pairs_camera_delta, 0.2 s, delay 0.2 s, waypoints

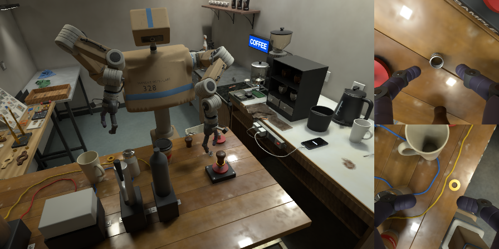R -349 26 948, -22 92 34, -64 -40 66, 48, tips 0 -33 131, 0 32 131. L 116 107 1055, 5 83 55, -60 47 -65, 46, tips 0 34 147, 0 -29 147. Base. Camera 1829, -5 -84 -55

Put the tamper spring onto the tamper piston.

R: position x=+0 y=+1 z=+0 rotation rx=-0.3 ry=-0.3 rz=-0.4 grip=+1 thumb thumb_x=+0 thumb_y=+0 thumb_z=+0 index index_x=+0 index_y=+1 index_z=-1 | L: rotation rx=-0.2 ry=+0.4 rz=+0.0 grip=-18 thumb thumb_x=+0 thumb_y=-5 thumb_z=+0 index index_x=+0 index_y=+1 index_z=+0 | base forward=+0 left=+0 turn_left=-0.1
